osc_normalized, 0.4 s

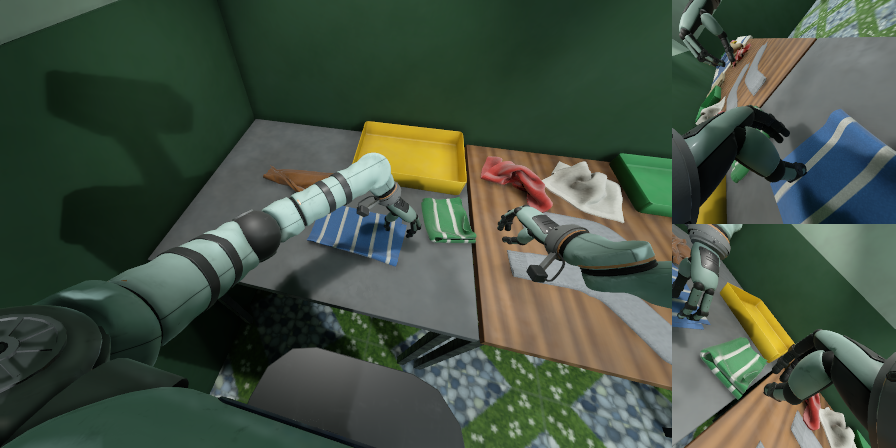R 510 -258 923, 35 14 -93, 86 35 37, 11, tips 13 17 104, 17 42 103, 3 39 99. L 521 -41 827, 0 3 -100, 6 100 3, 43, tips 13 -12 104, 18 -67 106, 3 -67 105. Base. Head 14 49. Camera 121 18 1383, 56 16 -81, 25 -97 -3

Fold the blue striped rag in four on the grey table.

[0.000, 0.000, 0.000, 0.000, 0.000, 0.000, 0.72, 0.000, 0.000, 0.000, 0.000, 0.000, 0.000, 0.000, 0.000, 0.000, 0.024, -0.021, -0.133, 0.000, 0.000, 0.000, -0.06, 0.000, 0.000, 0.000, 0.000, 0.000, 0.000, 0.000, 0.000, 0.000, 0.000, 0.000, 0.000, 0.000, 0.000]
